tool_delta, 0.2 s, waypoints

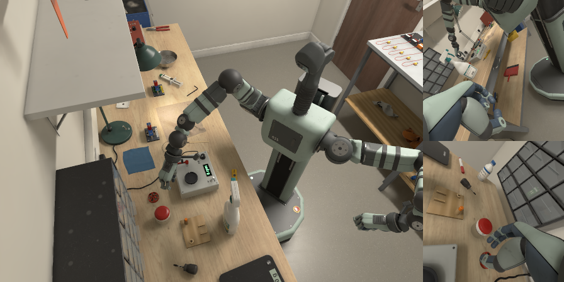R -147 996 561, 0 100 0, -48 0 -88, 23, tips 13 22 105, 20 57 105, 5 57 105, -8 34 56. L 584 1000 389, 0 100 1, 94 0 -35, 6, tips 14 -26 90, 15 -53 92, 5 -36 63, -9 -34 56. Base. Camera 1115, 2 79 62, 100 -2 0

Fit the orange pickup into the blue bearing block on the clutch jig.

R543528508501501487499t500500500i500500500m500500500r500500500 L500500500500500500499t500500500i500500500m500500499r500500500 B500500500
